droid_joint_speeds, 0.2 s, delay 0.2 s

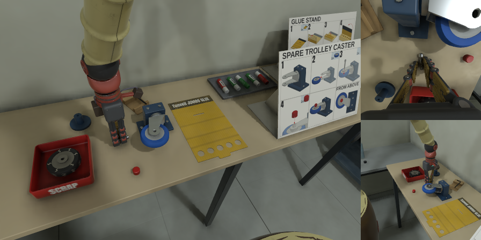R joints -24 35 27 84 0 33 -79, 594 254 20, 1 1 -100, -98 -22 -1, 19. Torso joints 260. Base. Camera 131 202 562, 66 -23 -72, -26 -96 6

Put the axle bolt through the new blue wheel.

[0.12, -0.10, -0.01, 0.07, 0.01, 0.04, -0.13, 0.82, 0.000, 0.000, 0.000, 0.00]
